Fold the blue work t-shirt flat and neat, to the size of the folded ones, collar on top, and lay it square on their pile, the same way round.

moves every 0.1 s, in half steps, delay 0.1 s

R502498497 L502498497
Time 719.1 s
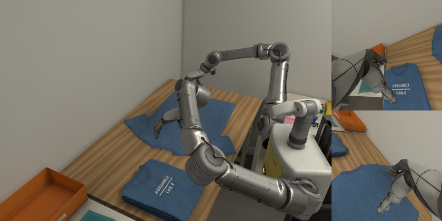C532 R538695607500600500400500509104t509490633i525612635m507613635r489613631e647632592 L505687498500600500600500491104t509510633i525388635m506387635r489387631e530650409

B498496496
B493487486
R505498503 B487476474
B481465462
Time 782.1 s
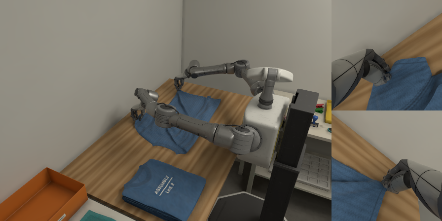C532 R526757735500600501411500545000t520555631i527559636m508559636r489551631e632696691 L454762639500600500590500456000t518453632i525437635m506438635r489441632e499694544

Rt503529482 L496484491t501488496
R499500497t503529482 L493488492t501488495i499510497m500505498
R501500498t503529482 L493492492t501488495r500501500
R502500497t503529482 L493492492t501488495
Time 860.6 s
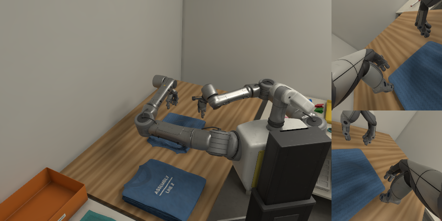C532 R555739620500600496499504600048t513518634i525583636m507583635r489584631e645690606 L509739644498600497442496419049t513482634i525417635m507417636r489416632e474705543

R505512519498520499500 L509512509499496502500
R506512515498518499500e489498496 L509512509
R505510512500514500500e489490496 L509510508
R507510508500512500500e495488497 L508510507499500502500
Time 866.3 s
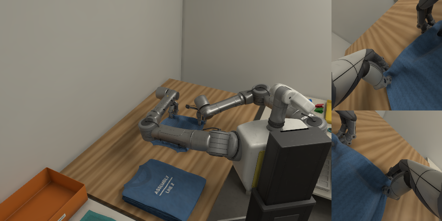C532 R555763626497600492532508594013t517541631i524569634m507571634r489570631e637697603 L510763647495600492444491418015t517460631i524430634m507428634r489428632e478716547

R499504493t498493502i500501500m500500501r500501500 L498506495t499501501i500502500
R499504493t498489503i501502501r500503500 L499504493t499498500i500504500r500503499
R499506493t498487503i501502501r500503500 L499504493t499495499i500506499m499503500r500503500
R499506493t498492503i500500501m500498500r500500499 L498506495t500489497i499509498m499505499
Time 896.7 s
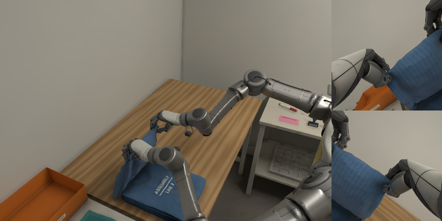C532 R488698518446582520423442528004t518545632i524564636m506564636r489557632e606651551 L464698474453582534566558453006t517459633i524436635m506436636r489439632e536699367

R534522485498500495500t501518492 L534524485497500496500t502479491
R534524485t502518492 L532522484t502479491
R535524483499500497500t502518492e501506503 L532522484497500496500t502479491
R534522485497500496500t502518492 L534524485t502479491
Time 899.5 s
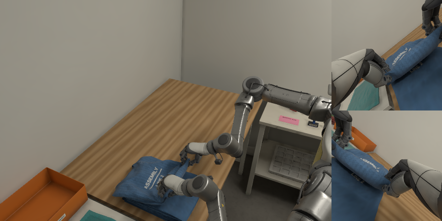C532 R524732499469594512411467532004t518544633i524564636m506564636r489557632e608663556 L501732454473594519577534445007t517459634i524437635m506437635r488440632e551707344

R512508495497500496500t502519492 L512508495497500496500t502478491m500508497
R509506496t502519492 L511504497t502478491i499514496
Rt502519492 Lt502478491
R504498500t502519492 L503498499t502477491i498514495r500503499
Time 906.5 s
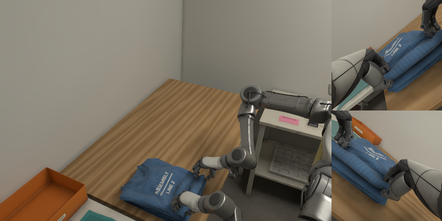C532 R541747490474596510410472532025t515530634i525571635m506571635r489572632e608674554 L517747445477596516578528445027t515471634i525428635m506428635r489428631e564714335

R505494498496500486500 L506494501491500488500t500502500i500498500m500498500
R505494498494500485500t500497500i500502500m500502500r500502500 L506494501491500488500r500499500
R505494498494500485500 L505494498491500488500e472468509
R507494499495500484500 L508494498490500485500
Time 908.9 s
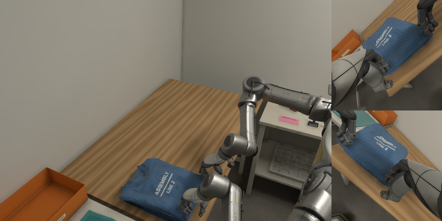C532 R552742484514599495407515534032t515527634i525575635m506575635r489575632e608661555 L529742440512599492580486442032t515473634i525426635m507425635r489425631e550695340

R502480501 L502480501503500504500
R502478501503500504500 L502480501503500504500
R499478502503500504500 L499478502503500504500
R499478502502500505500e502482501 L499478502503500504500
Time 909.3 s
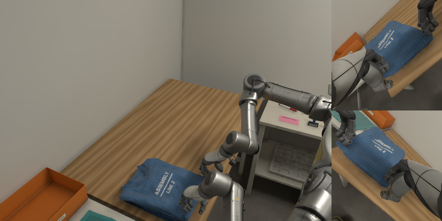C532 R552738484511599497407512534032t515527634i525575635m506575635r489575632e608659555 L529738440509599494581489442032t515473634i525426635m507425635r489425631e550693339

R499478502 L500476504502500505500e499514506
R499476502500500504500 L499476506502500505500e507560516
R496476503502500505500 L495476504503500504500e515588527
R495476504 L495476502503500504500e516588532
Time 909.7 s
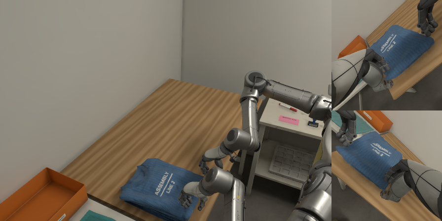C532 R551733485508600497406508534032t515527634i525575635m506575635r489575632e609655555 L527733441506600496581492442032t515473634i525426635m507425635r489425631e550697340

R495476504503500504500 L496478503e512576536
R495478504502500505500 L496478503501500503500e508558534
R497478505502500505500 L495476504502500505500e503542531
R497476505 L495476504502500505500e500530528
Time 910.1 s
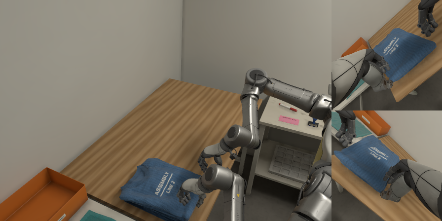C532 R549729486505600498406505534032t515527634i525575635m506575635r489575632e609652555 L526729441504600498581495442032t515473634i525426635m507425635r489425631e553713346

R495478504503500504500 L497478505503500504500e496520523
R494478503502500505500 L497478505503500504500e496510516
R496480503 L496480503e493502512
R496480503501500503500 L496480503501500503500e492496509
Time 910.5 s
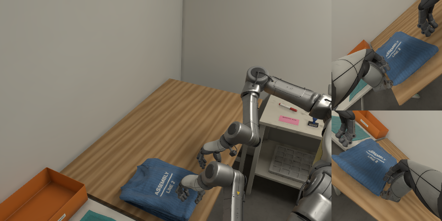C532 R548724487502600500406502534032t515527634i525575635m506575635r489575632e610649556 L524724442501600500581499442032t515473634i525426635m507425635r489425631e553718351

R498484503501500503500 L498484503501500503500
R501490503501500503500 L499490502501500503500
L502496501
hold
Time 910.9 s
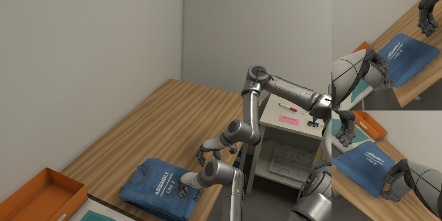C532 R547722487500600500406500534032t515527634i525575635m506575635r489575632e610647556 L523722442500600500581500442032t515473634i525426635m507425635r489425631e552717352

hold
R498492508 L496490500
R493484517 L487482499
R491480525499500497500 L480480498498500499500
R490478526 L478478499
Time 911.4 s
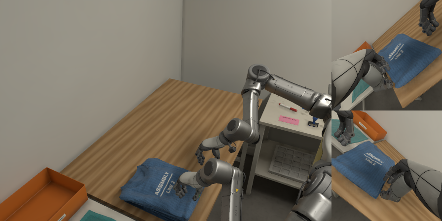C532 R546720489500600500406500534032t515527634i525575635m506575635r489575632e611647557 L521720442500600500581500442032t515473634i525426635m507425635r489425631e551716352

R488476525498498499500 L476476498499500497500
R486474529498498499500 L474474497499500497500
R484474532499500497500 L471474498498500499500
R485474535499500497500 L467472498498500499500
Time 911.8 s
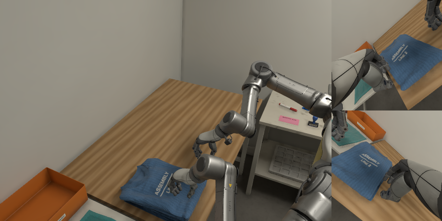C532 R543716495502600499406502533032t515527634i525575635m506575635r489575632e615644560 L516716442502600499581498442032t515473634i525426635m507425635r489425631e548712353

R482472536499500497500 L464472498497500496500
R481472538499498497500 L464472498
R480474539499498497500e514484508 L462472499498502499500e481464505
R481474542499500497500e512484507 L460474498498502499500e481450494
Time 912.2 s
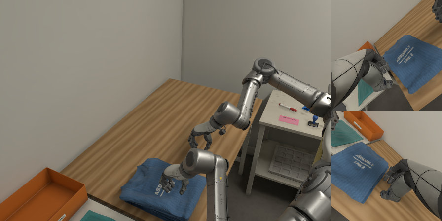C532 R538710502505600499406505533032t515527634i525575635m506575635r489575632e618641562 L508710441504600497581495442032t515473634i525426635m507425635r489425631e544707356

R480474544499500497500e510490506 L458474497498500499500e482456499
R477478545497498496500e509496508 L458476497497500496500
R476480546e506498506 L456480501
R475482548499498497500 L454482500498502499500
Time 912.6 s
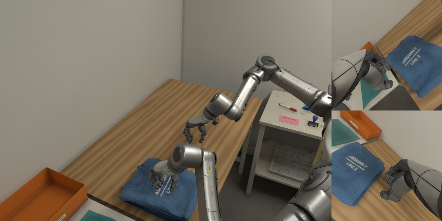C532 R533705511508600497405508532032t515527634i525575635m506575635r489575632e621638564 L498705441507600495580492441032t515473634i525426635m507425635r489425631e540698356

R475482545499498497500 L454482500497502498500
R475484545499498497500 L453482499497500498500
R476484546499498497500 L454484500499500497500
R476484546499498497500 L454484500499500497500
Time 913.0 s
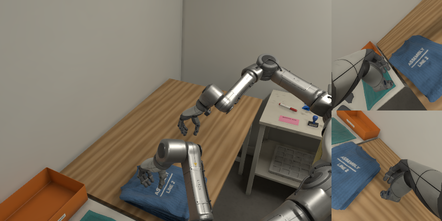C532 R527702522511599497405511530032t515527634i525575635m506575635r489575632e622638565 L487702440509599493580489440032t515473634i525426635m507425635r489425631e537693360

R477486545499498497500 L454484500497502498500
R476488544500498496500 L454486500497502498500
R476488542500498496500e485504487 L456488501
R477488540499498497500e486504488 L458488502498500499500
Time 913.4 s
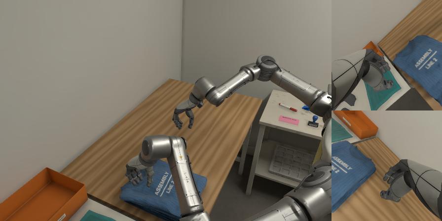C532 R521699532514599496405515528032t515527634i525575635m506575635r489575632e621638564 L476699440512599491578485440032t515473634i525426635m507425635r489425631e533689366

R480490539499498497500e486508488 L461488501497500498500
R481492538499498497500e483510486 L463490500
R481492538499498497500 L465492501498502499500
R483494534 L465494501498502499500
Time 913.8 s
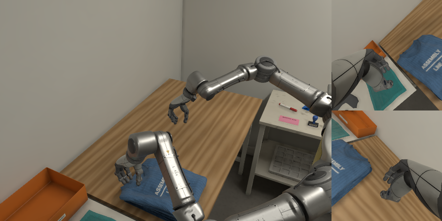C532 R516698540517598495405518526032t515527634i525575635m506575635r489575632e618639562 L467697440514598490578482440032t515473634i525426635m507425635r489425631e530685372

R483496530501498498500 L469494501
R486496529499498497500 L472494500498500499500
R488496525 L475496500
R490498522500498500500 L480496503497502501500
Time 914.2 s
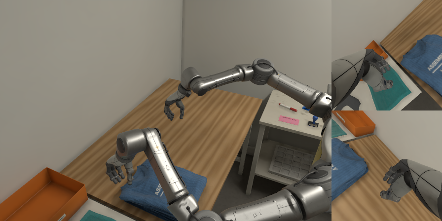C532 R512697547519598495405520525032t515527634i525575635m506575635r489575632e615641559 L459697440516598488577480439032t515473634i525426635m507425635r489425631e528682378

R497498514 L490496501
R502498505
hold
hold
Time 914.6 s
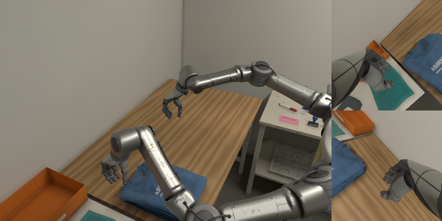C532 R510697550520598495405521524032t515527634i525575635m506575635r489575632e614642558 L456696441516598487576479439032t515473634i525426635m507425635r489425631e527680381

hold
hold
Rt500503500i500505501m500501500
Rt503516500i502524500m500514504r500506501
Rt508544492i503550492m500545502r498529502 L504498500
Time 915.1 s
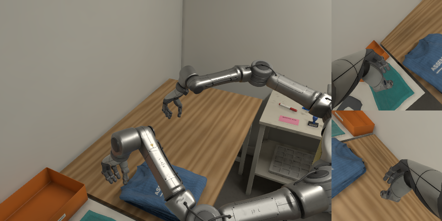C532 R510697550520598495405520524032t515528634i525578636m506575635r489575632e614642558 L456696440516598487576480439032t515473634i525426635m507425635r489425631e527680381

Rt513565475i503567473m499574486r496550495
Rt513560468i502551473m498569474r494561481
Rt508535476i500525482m498542475r494550474
Rt503511490i500509491m499516486
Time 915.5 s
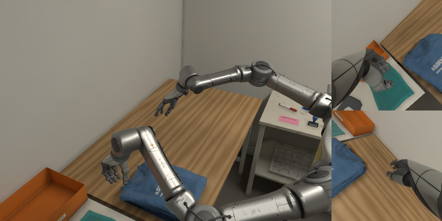C532 R510697550520598495405520524040t528595610i529648612m505655620r484636622e614642558 L456697440516598487577480439032t515473634i525426635m507425635r489425631e527680380

Rt501505494i500505494m500506493
Rt501503496r499504495
R503502490m500502498
R504508472502502505500r500502498
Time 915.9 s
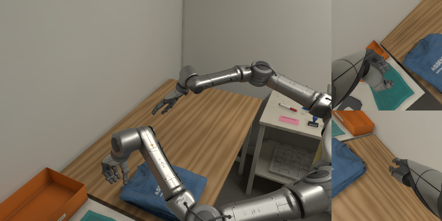C532 R510697550520598495405520524040t530604602i529655604m505665610r481655607e614642558 L456696440516598487577480439032t515473634i525426635m507425635r489425631e527680380

R503514458504504509500
R502516451503504511500
R501518445502504513500e496502495
R503522442502504513500
